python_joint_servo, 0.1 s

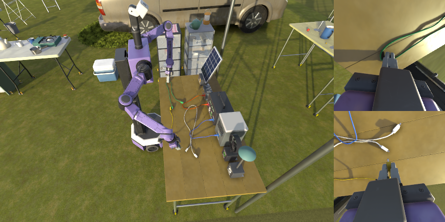R joints 98 126 63 88 -64 -60 -23, 238 -708 86, 37 -3 -93, -8 -100 0, 12. L joints 113 22 15 124 -35 -6 -6, 290 140 16, -18 -37 -91, -50 -76 41, 2. Torso joints 820. Base. Camera 116 -1278 1154, 6 66 -75, 99 -15 -4
right.servo_j([1.715, 2.201, 1.091, 1.541, -1.118, -1.040, -0.399])
right.gripper.move(0.012)
left.servo_j([1.975, 0.389, 0.259, 2.170, -0.605, -0.113, -0.105])
left.gripper.move(0.002)
torso.move(0.820)
base.move(0.000, 0.000, 0.000)

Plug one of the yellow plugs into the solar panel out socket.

right.servo_j([1.697, 2.202, 1.148, 1.585, -1.131, -1.082, -0.329])
right.gripper.move(0.000)
left.servo_j([1.980, 0.428, 0.243, 2.169, -0.616, -0.133, -0.122])
left.gripper.move(0.006)
